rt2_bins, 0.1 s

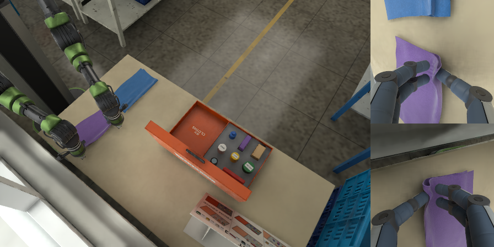R 575 -153 830, -47 -3 -88, -88 9 46, 10, tips 0 -15 144, 12 13 146, -12 12 146. L 587 64 828, -50 2 -87, 87 -4 -50, 9, tips 0 14 145, 12 -12 146, -12 -10 146. Base. Camera 1249 -174 1964, -29 36 -89, 77 63 1

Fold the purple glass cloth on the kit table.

0 128 128 128 128 128 128 204 128 130 127 128 127 128 128 126 128 128 128 128 128 128 128 205 128 126 128 128 129 128 128 130 128 128 128 128
